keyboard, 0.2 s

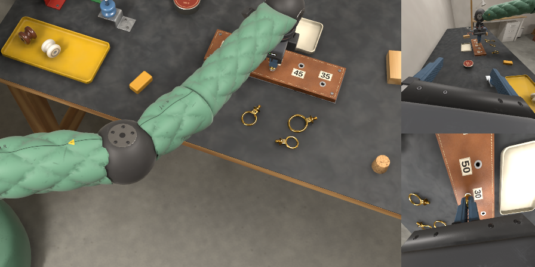R 175 1248 839, 0 100 0, 32 0 95, 4. L -294 1068 1158, 89 24 -39, -45 29 -85, 110. Camera 1301, -1 89 45, 100 1 0

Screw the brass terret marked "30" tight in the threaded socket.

R> e24 x4
